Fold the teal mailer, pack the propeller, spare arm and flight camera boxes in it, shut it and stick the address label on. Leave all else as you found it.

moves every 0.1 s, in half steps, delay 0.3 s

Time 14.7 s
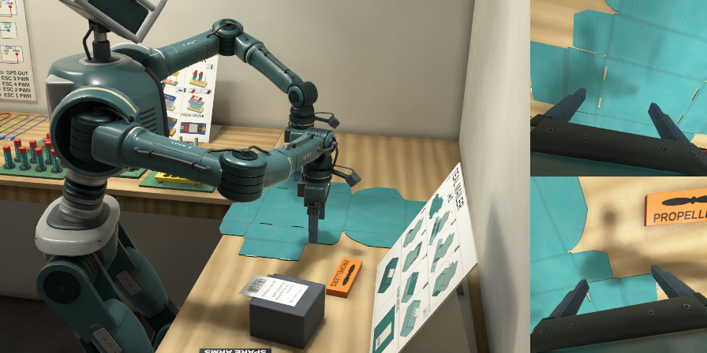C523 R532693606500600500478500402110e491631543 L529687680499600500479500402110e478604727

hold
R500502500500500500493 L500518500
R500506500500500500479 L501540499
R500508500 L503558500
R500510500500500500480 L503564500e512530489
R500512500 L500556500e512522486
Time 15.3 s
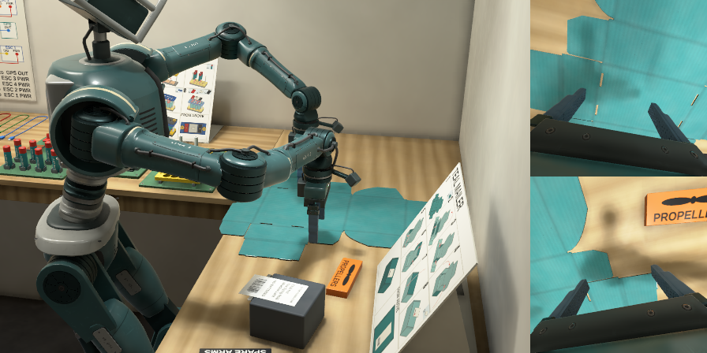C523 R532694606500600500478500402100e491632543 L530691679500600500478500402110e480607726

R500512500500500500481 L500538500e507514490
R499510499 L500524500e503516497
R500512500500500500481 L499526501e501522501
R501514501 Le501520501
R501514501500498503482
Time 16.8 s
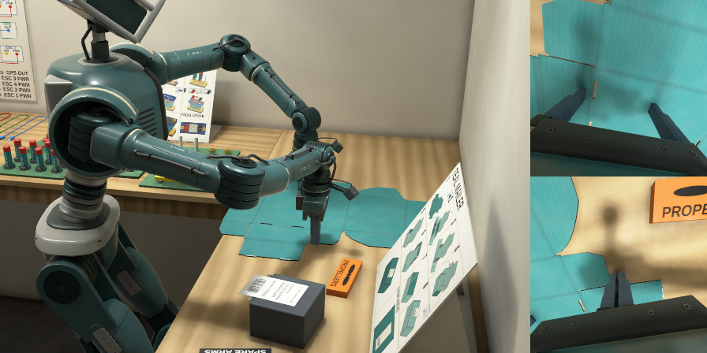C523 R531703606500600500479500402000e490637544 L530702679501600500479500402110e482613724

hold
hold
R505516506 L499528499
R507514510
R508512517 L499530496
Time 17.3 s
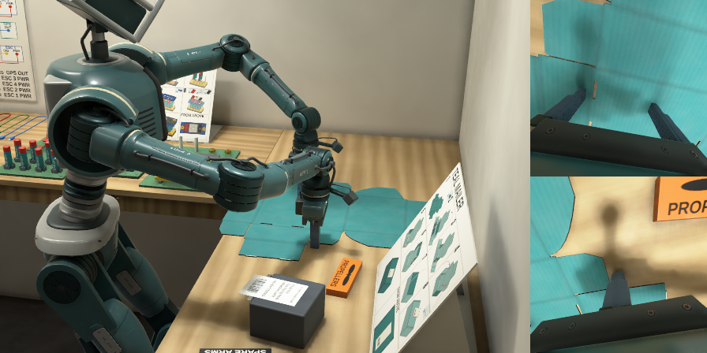C523 R531705606500600500479500402000e490637545 L530702679501600500479500402110e482613724

R509510522
R508506520503500500500 L497530494
R505500514506500500500
R505494512514500498500e494492479
R505486512524500494500e489496464
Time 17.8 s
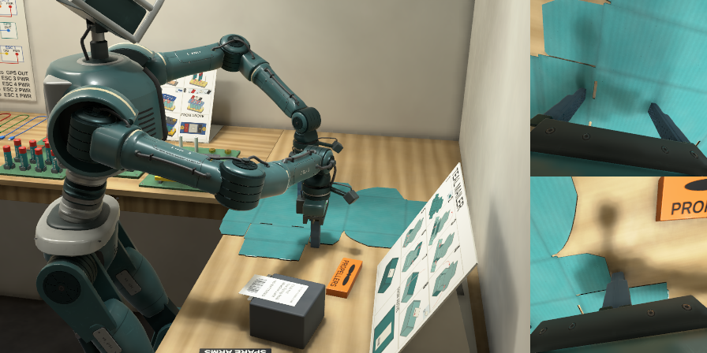C523 R532705608500600499479499402000e491638548 L530702679501600500479500402110e482614724

R505482514531500493500
R506482516536498492500
R508480520539498492500
R509476527539500492500
R511472539533500492500
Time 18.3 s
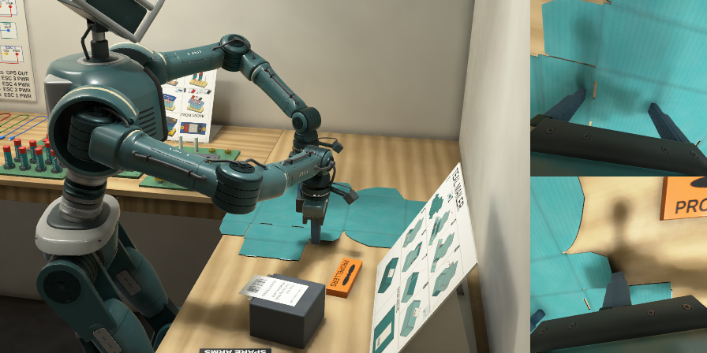C523 R532702608503599515479516404000e487638538 L530702679501600500479500402110e482613724

R515472554524498494500
R514476566514498498500
R514478560
R516482556496500501500
R516490559491500502500
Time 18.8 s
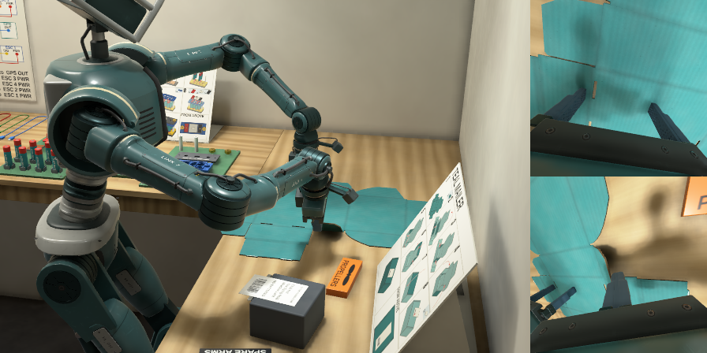C523 R534695617509591541481542411000e485641535 L530702679501600500479500402110e482613724

R515502557487500504500e528480569
R513516553484500504500
R514530547481500503500
R512540540481500503500
R510540526484500504500
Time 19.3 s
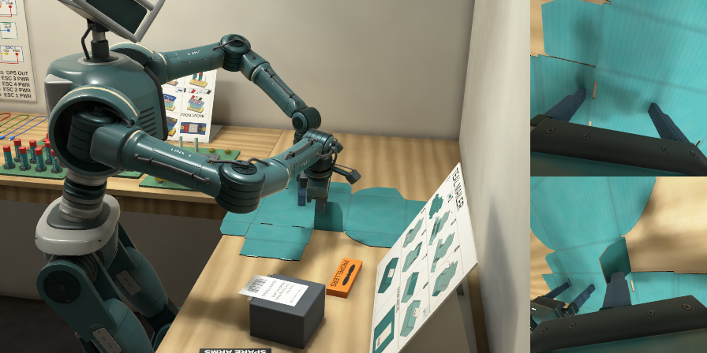C523 R537693633507594532480533408000e492637553 L530702679501600500479500402110e482614724

R508532514490500504500
R505520506494500503500
hold
hold
R503504500
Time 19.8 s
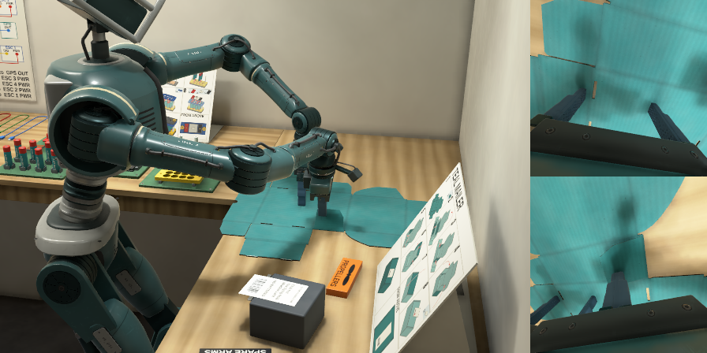C523 R539701640504598521480521404000e493638568 L530702679501600500479500402110e482613724

hold
hold
R503506500
R506508500
hold
hold
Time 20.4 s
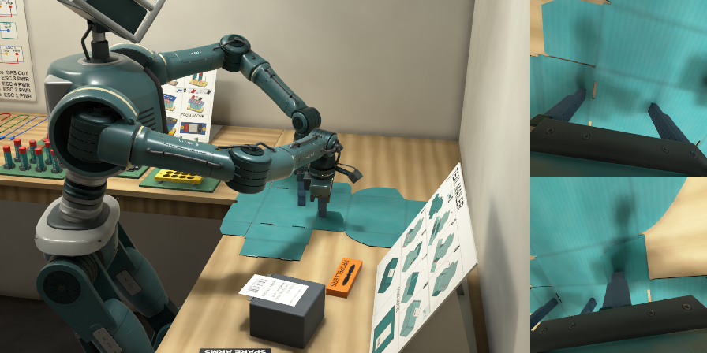C523 R539701640505598521480521404000e493638568 L530702679501600500479500402110e482613724

R503486492506500500500
R501470480513500496500
R496460460520500495500
R491458440526500495500
R486470423523498495500e471500386
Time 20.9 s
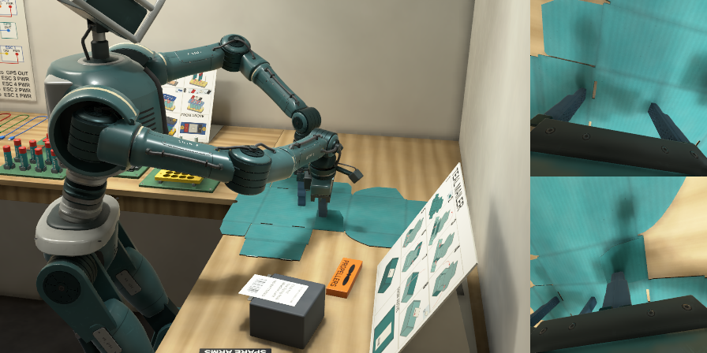C523 R539698638506597525480526405000e493638563 L530702679501600500479500402110e482613724

R482486419514496498500
R476490444500486500500
R471490475487474501500
R469490496482468501500
R470492503479466501500
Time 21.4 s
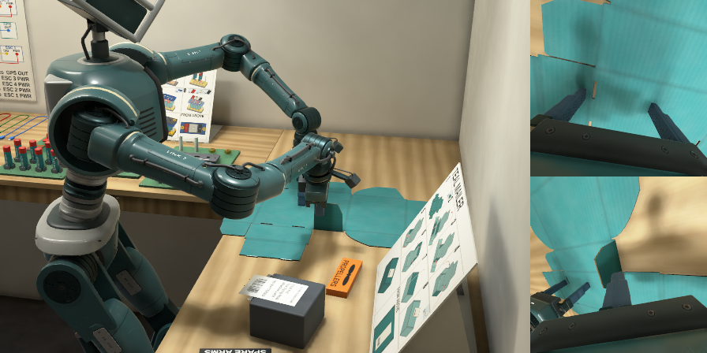C523 R533690620508592539485540409000e487638537 L530702679501600500479500402110e482613724

R470494509479466501500
R468494513482466501500
R464498514483466499500
R461500517485466498500
R455502519489466497500
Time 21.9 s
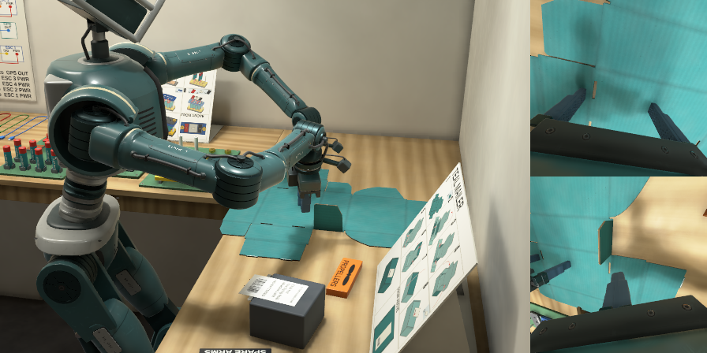C523 R524687621498597523515523404000e490633542 L530702679501600500479500402110e482613724

R451504523490464495500e509488522
R451508526490464495500
R448510529492464497500
R448510529494464497500
R448508529493464495500
